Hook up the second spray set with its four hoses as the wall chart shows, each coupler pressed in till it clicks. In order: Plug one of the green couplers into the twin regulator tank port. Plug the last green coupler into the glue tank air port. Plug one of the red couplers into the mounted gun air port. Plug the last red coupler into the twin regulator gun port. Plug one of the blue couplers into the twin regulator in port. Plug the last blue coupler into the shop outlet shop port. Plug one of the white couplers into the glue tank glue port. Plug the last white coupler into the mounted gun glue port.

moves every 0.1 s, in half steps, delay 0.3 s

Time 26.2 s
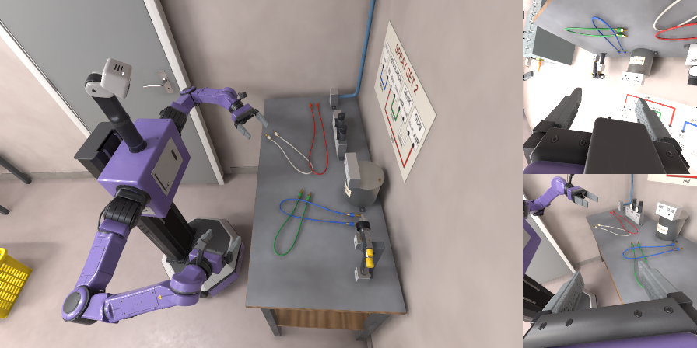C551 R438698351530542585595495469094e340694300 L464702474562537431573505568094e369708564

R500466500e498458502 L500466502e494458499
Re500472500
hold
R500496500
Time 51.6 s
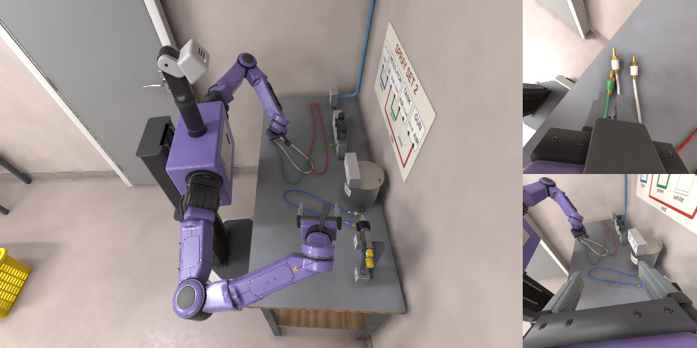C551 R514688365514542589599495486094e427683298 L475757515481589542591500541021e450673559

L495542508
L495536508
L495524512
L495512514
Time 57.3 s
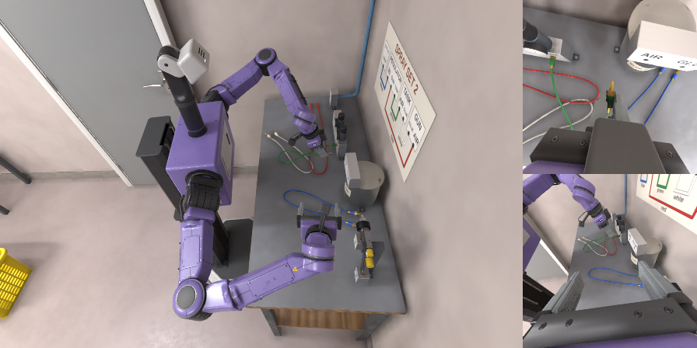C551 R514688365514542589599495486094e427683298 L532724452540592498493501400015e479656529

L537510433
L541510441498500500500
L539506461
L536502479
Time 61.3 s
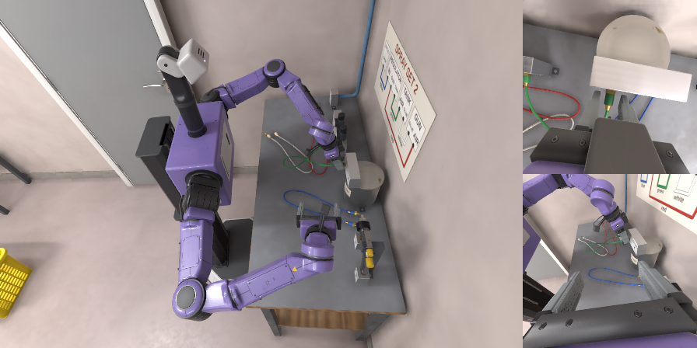C551 R514688365514542589599495486094e427683298 L547727438539592497494500400034e487660512

L455474611500468500500
L465506648500456500500
L473532670502450500500
L476542679502446500500e438518608
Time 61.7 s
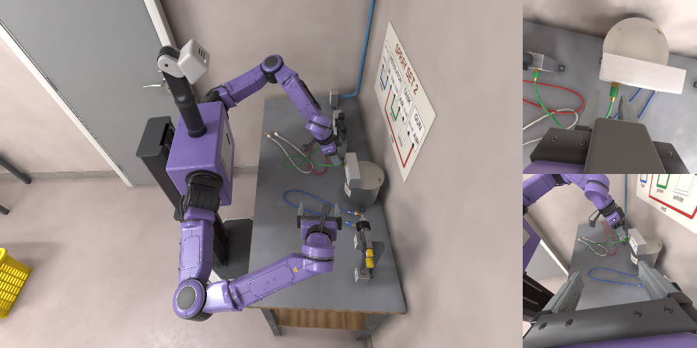C551 R514688365514542590599495487094e427683298 L541720443540592499499500400034e482654520

L476546681502446500500
L476546683500446500500
L478548683500446500500
L480548683502444500500
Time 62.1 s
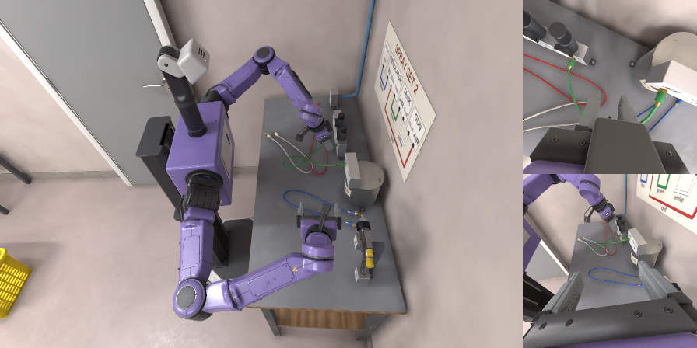C551 R514688365514542590599496487094e427683298 L537723469539592509525500403034e473656537

L484548683502444502500e427536569
L488548684502444502500e431540559
L496548682502444500500
L504548683502444500500
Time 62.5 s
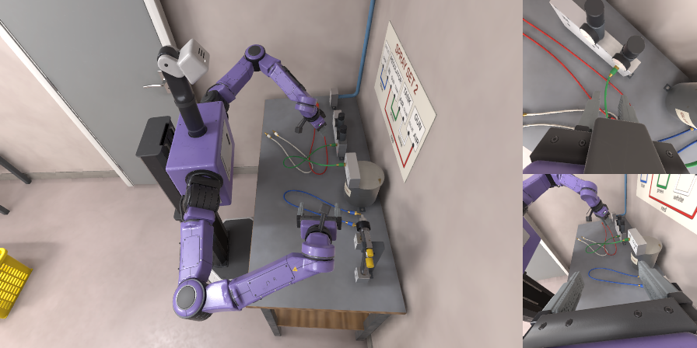C551 R514688365514542589599495486094e427683298 L534731498535592520552499414034e461661550

L512548683502444500500
L520548682502446500500
L524548680502446500500
L524548680502446500500
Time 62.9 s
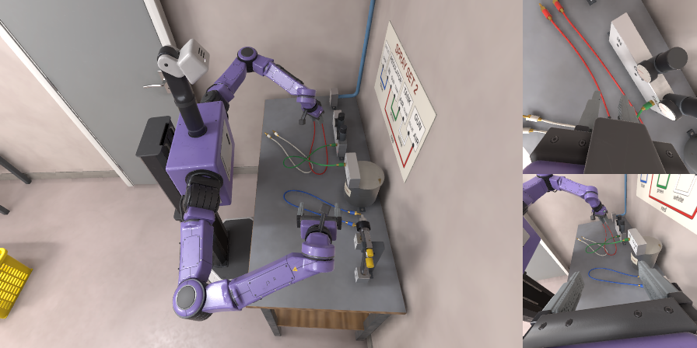C551 R514688365514542589599495486094e427683298 L534738526527592530575500434034e452666557

L526546681502444500500
L525546678502446500500e533528484
L525544668502448498500
L522540654502454498500
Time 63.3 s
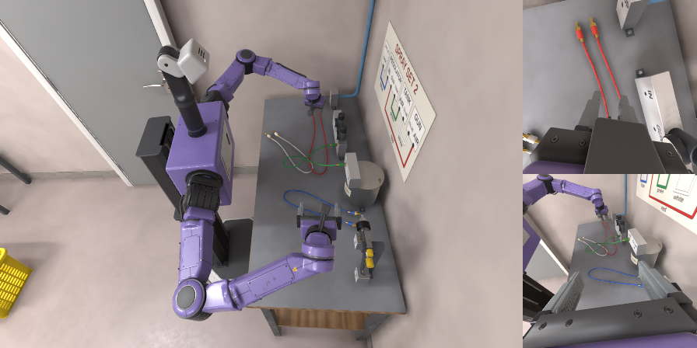C551 R514688365514542589599495486094e427683298 L537746554516592536591500458034e453669557

L518532626502462498500
L513524595502470498500
L508514557
L504506528
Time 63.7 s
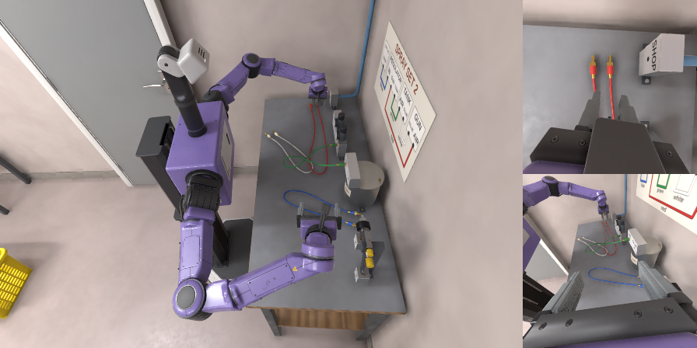C551 R514688365514542589599495486094e427683298 L541753580505592540599501485034e460674553

hold
hold
hold
L498520502502496500496
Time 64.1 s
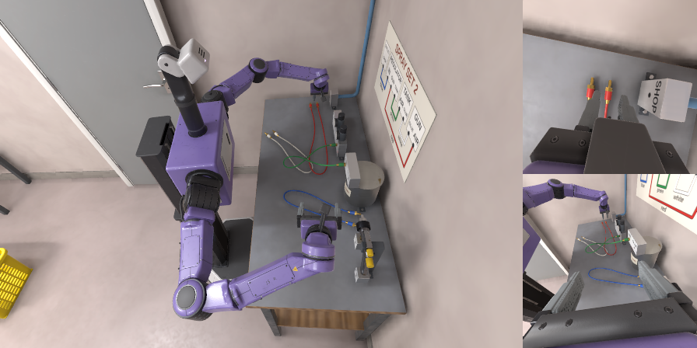C551 R514688365514542589599495486094e427683298 L542755590502591540600500495034e464677551

L496538504504494500500
L494554504504494500500
L496558504504496500500
L498554500
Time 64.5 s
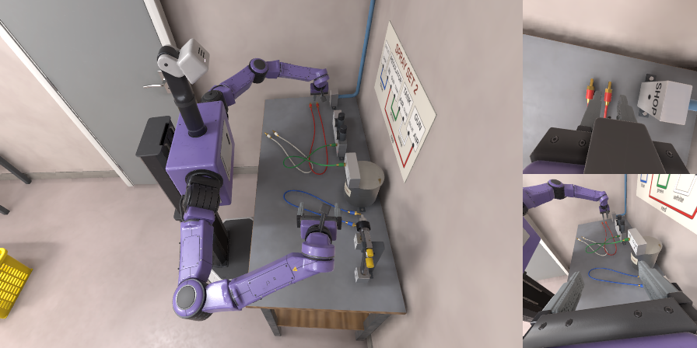C551 R514688365514542589599495486094e427683298 L542757590501591541600500497030e465678550

L498546500
L498530500
hold
hold
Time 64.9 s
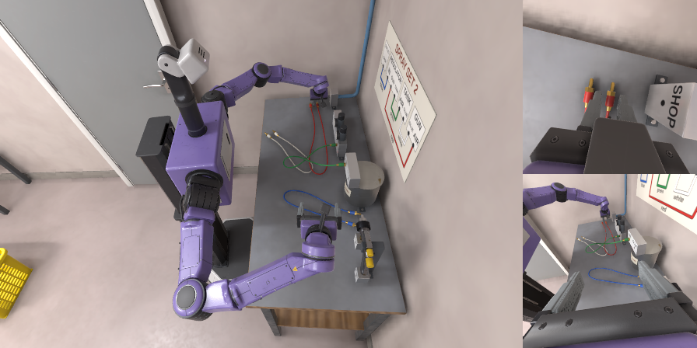C551 R514688365514542589599495486094e427683298 L542766590500590543600501499030e467682548

hold
L500500500
hold
L500500500500500500470
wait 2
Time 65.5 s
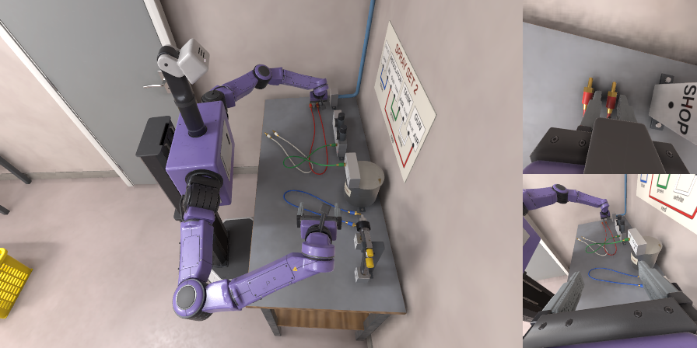C551 R514688365514542589599495486094e427683298 L541768590500590543600500498030e467684547

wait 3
L500482500
L498462496
L494436477500504500500
L486420453500508500500
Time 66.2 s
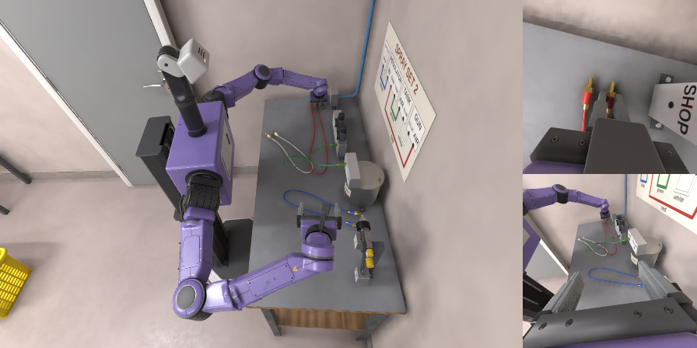C551 R514688365514542589599495486094e427683298 L541768590500590543600500498015e467683547

L476420414500516500500
L465430381498524500500e430452545
L459440358498528500500e433464539
L455446348498530502500e444474530
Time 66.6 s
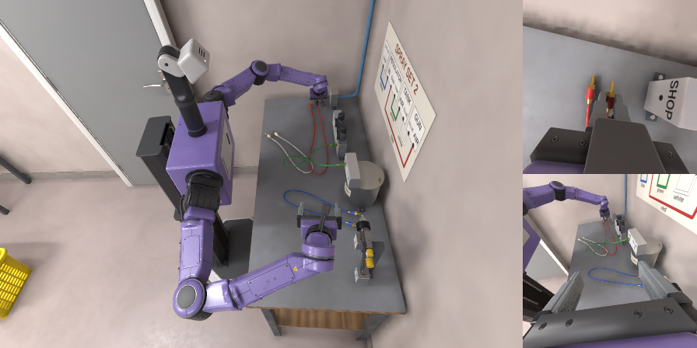C551 R514688366514542589599496487094e427683298 L541758587502590543600500496015e461675553

L456444346498530502500
L456444344498532502500
L456440346500532502500
L455434348500532502500
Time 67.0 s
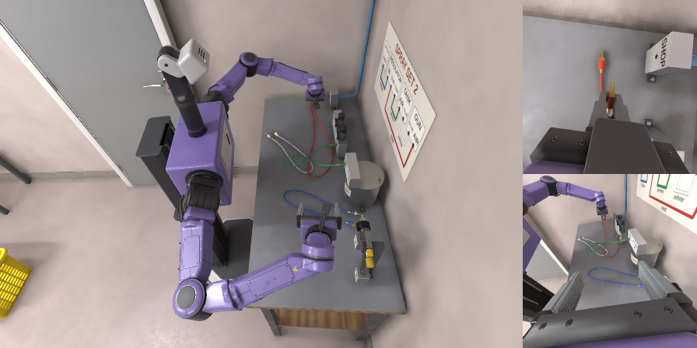C551 R514688365514542589599495487094e427683298 L534748565509590542598499481015e451670558

L455428352500530502500
L455424352498530502500
L457420356498530502500
L459416356498528502500e524460480
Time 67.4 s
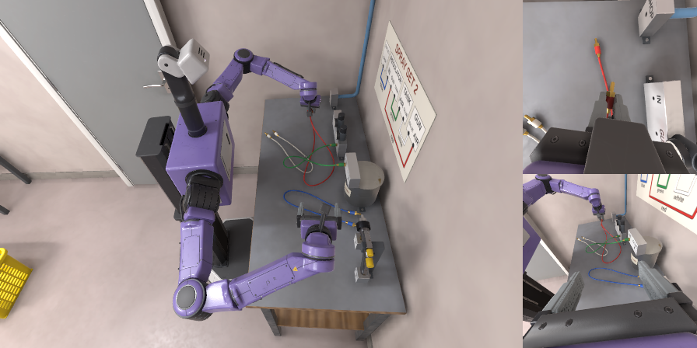C551 R514688365514542589599495487094e427683298 L529740544515590540594500466015e449667559

L458412360498528502500
L458410360500528502500
L458406362500528502500
L460406365500528502500
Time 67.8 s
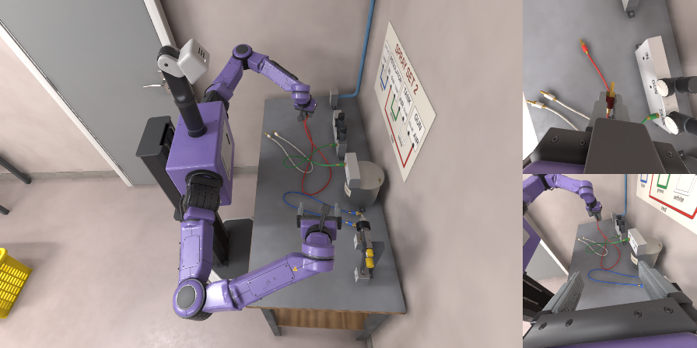C551 R514688365514542589599495487094e427683298 L521726518521591536586500450015e451660556

L462412373498526502500
L465422385498524502500
L471438408498518502500
L479454430498514502500
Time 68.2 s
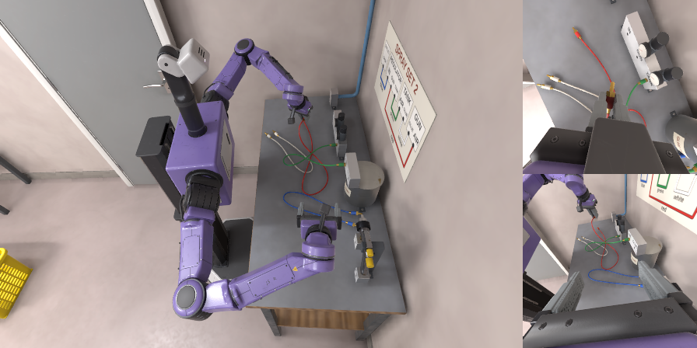C551 R514688365514542589599495487094e427683298 L516713500526591533579500439015e456652551

L487472457
hold
hold
hold
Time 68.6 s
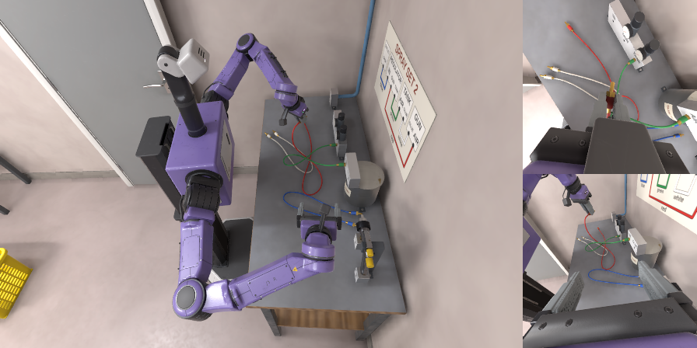C551 R514688365514542589599495487094e427683298 L511702484529591530572500430015e460644543

hold
hold
B500500497
B500500490
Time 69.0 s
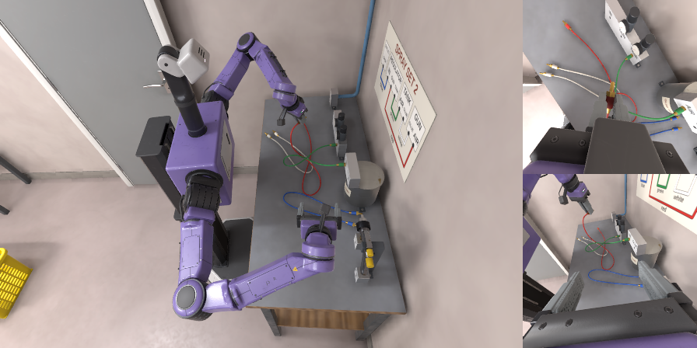C551 R514688365514542589599495486094e427683298 L510700481529591529570500429015e461643542

B500500478
R498500498 L500500498 B500500466
B500500455
R498500496 L500498496 B500500445
L500498496500502500500 B500500436
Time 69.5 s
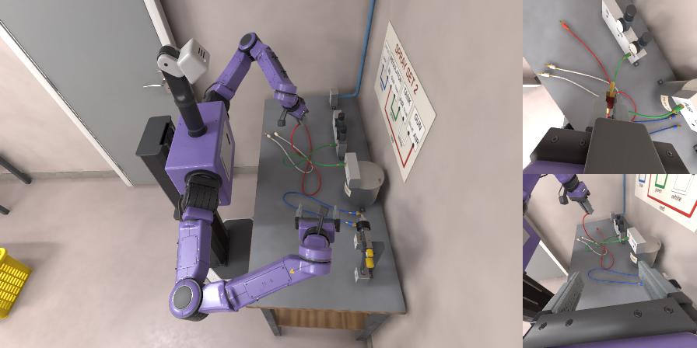C551 R512688361518542589598495483094e419683297 L512700477530591527568500426015e467643539

B500500429
R498500498 B500500423
B500500419
B500500417
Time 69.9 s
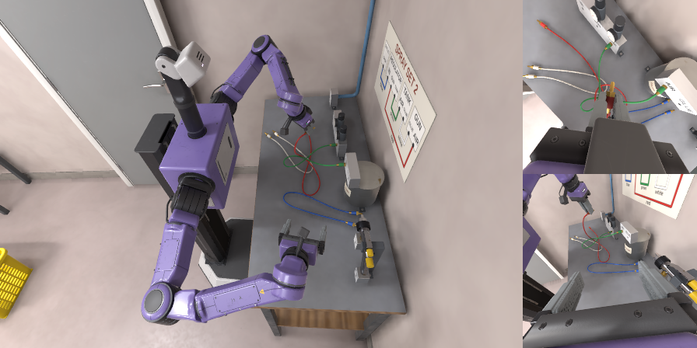C551 R501688347529542586595495470094e403683296 L517700461533591523557500418015e480643530

B500500416
L500500500 B500500417
B500500419
B499500425
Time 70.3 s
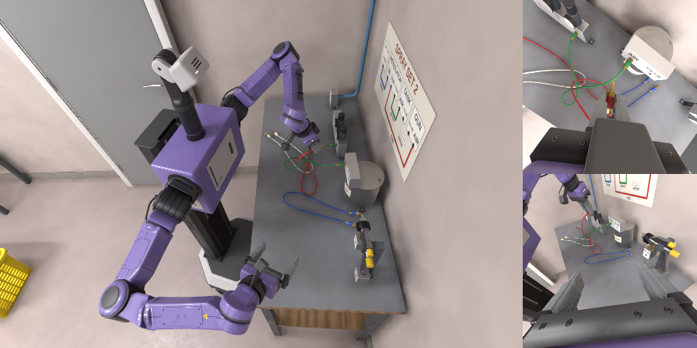C551 R479688327548542577586495449094e373684299 L521700435538591515536500407015e500643510

B499500431
B500500439
B500500447
R503500500 L501500502 B500500458
